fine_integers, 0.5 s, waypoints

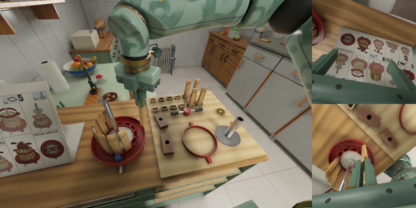R 447 -47 1069, 2 2 -100, -63 -78 -3, 6. L 382 356 1142, 17 0 -99, 0 100 0, 110. Base. Head -16 43. Camera 171 -22 1317, 70 -20 -69, -27 -96 0
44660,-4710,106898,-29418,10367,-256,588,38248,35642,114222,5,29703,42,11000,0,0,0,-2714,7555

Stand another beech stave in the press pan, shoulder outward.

40899,37,103897,-29831,8997,-153,0,38246,35642,114226,7,29695,36,11000,-2,2,1,-2712,7555
